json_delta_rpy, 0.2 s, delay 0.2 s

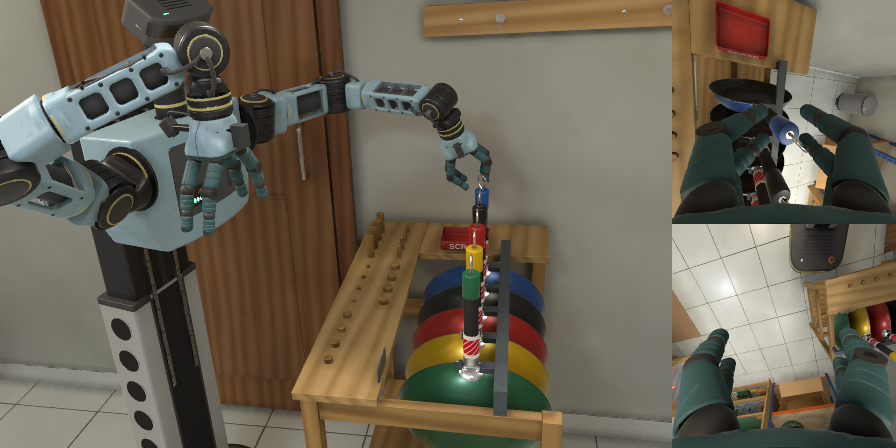R 369 -269 494, 0 0 -100, 0 100 0, 112, tips 19 -66 131, 19 66 131, -19 66 131, -19 -66 131. L 492 520 264, 27 33 -91, 87 31 37, 32, tips 19 24 131, 19 -24 131, -19 -24 131, -19 25 131. Base. Camera 946 -974 847, -45 80 -40, 88 46 -8

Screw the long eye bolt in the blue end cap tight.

{"right": {"position": {"x": -0.4, "y": -0.3, "z": 0.1}}, "left": {"position": {"x": -0.4, "y": -0.7, "z": -0.3}, "ring": {"ring_x": 0.0, "ring_y": -1.0, "ring_z": -0.4}}}
